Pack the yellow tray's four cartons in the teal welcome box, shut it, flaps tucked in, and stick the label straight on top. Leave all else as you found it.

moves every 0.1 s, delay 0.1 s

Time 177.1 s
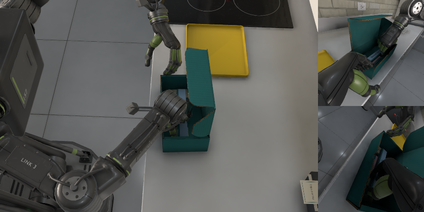C554 R514747408511598483512516598015t515527624i515569625m507544574r490540566l479540559e459704339 L502734457465573441416504554054t515488624i521419626m504419625r487418622l473416609e445675545

Ri500500501 Li498498499
hold
R499496499i501497499
R499489499500501500500
R500484500500506499500t500488500i501509499
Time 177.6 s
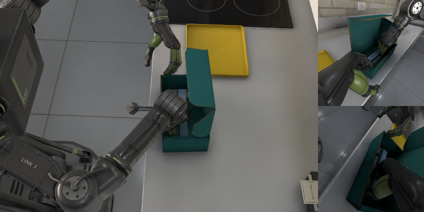C554 R514746408511598482513516598015t515527624i515569626m507544574r490540566l479540559e459704339 L502734457464572441416503555054t515488624i521419625m504419625r487418622l473416609e445675545

R501483501501513498500t500484501i500514500 Li498498501
R502485501501518498500t500487500e497488496
R502488500502521498500e497488496
R503491500502521497500e498489498
R503494500501521497500
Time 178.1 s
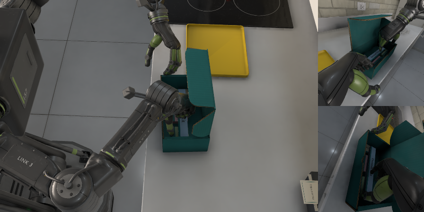C554 R515739409509598481544513589037t515511624i515582626m506544574r490540566l479540559e457698337 L502734457465572441416504555054t515488624i521419625m504419625r487418622l473416609e445675545

R503496500501522498500
R503499500502522498500
R503502500501521497500
R504502500501521497500
R504502500502521497500
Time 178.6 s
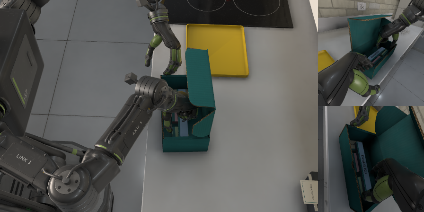C554 R517739409505598480576509564037t515511624i515582626m506544574r490540566l479540559e458695338 L502734457465572441416504555054t515488624i521419625m504419625r487418622l473416609e445675545

R503503499502522498500
R502503500501522498500e505496509
R502503500501521497500
R501503500501521497500
R500503500501522498500
